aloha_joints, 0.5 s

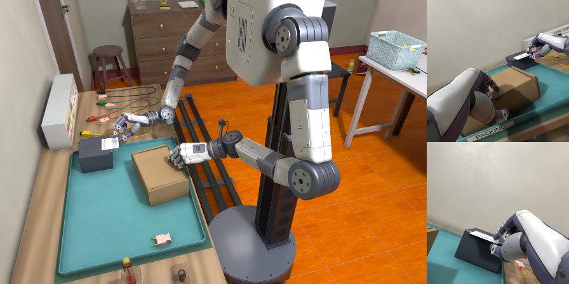R joints 18 45 -73 84 -97 -54 160, 527 -195 85, 78 36 -50, 56 -5 83, 2, tips 15 33 124, 16 57 126, 7 44 74, -10 40 66, -22 39 59. L joints 5 36 -77 112 -60 -52 111, 343 11 71, 41 -42 -81, -88 5 -48, 27, tips 15 -18 125, 15 -76 126, 6 -43 74, -10 -40 66, -21 -39 59. Torso joints 843. Base. Camera 540 865 792, -29 -75 -59, -94 35 1
[0.086, 0.634, -1.344, 1.961, -1.041, -0.905, 1.930, 0.28, 0.015, -0.018, 0.125, 0.015, -0.076, 0.126, 0.006, -0.043, 0.074, -0.010, -0.040, 0.066, -0.021, -0.039, 0.059, 0.312, 0.778, -1.267, 1.464, -1.692, -0.944, 2.801, 0.02, 0.015, 0.033, 0.124, 0.016, 0.057, 0.126, 0.007, 0.044, 0.074, -0.010, 0.040, 0.066, -0.022, 0.039, 0.059, 0.843, 0.000, 0.000, 0.000]

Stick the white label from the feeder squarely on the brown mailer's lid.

[0.109, 0.655, -1.347, 2.050, -0.959, -0.944, 1.848, 0.27, 0.016, -0.018, 0.124, 0.015, -0.074, 0.125, 0.006, -0.043, 0.075, -0.010, -0.040, 0.066, -0.021, -0.039, 0.059, 0.313, 0.780, -1.267, 1.466, -1.690, -0.942, 2.800, 0.00, 0.015, 0.040, 0.124, 0.016, 0.051, 0.126, 0.007, 0.044, 0.074, -0.010, 0.040, 0.065, -0.021, 0.039, 0.058, 0.843, 0.000, 0.000, 0.000]
